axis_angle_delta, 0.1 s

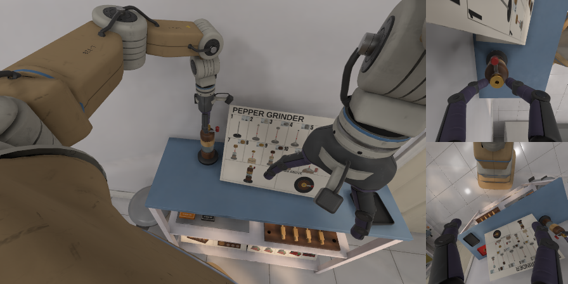R 283 30 406, 0 0 -100, 0 100 0, 126, tips 0 -74 146, 0 74 147. L 455 417 192, 0 0 -100, -81 -59 1, 30, tips 0 23 146, 0 -23 147. Base. Head 41 49. Camera 76 54 710, 49 43 -76, 66 -75 0

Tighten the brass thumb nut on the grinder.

right position: 0.0 0.0 0.0; rotation: -0.84 -0.51 -0.19 0.1
left position: -0.1 0.0 -0.3; rotation: 0.02 -0.03 1.00 11.1; gripper: 3.0; thumb: 0.0 0.0 0.0; index: 0.0 0.0 0.0
base: 0.0 0.0 0.0
